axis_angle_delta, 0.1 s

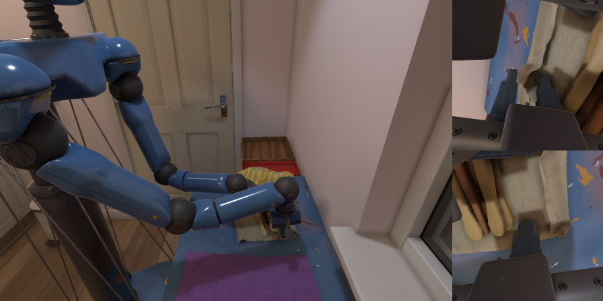R 631 -15 836, 5 15 -99, 98 17 8, 0. L 638 88 849, 75 13 -65, -64 -11 -76, 28. Base. Camera 494 -612 1504, -7 87 -48, 100 6 -5

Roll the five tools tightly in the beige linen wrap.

right position: 0.0 0.0 -0.3; gripper: 0.2
left position: 0.4 0.1 -0.1; rotation: 0.61 0.76 0.22 0.1
